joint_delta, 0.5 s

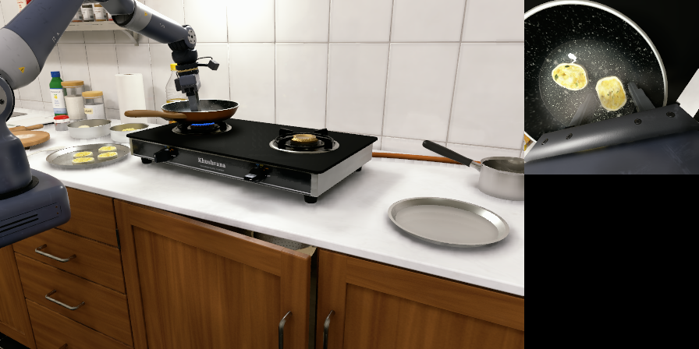R joints -8 58 49 -7 69 -118, 681 65 1012, 9 -11 -99, -78 -63 0, 61. Torso joints 590. Base. Camera -217 -835 1242, 76 56 -33, 59 -81 -1

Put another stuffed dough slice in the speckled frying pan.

R459455504502541489512 B500500500
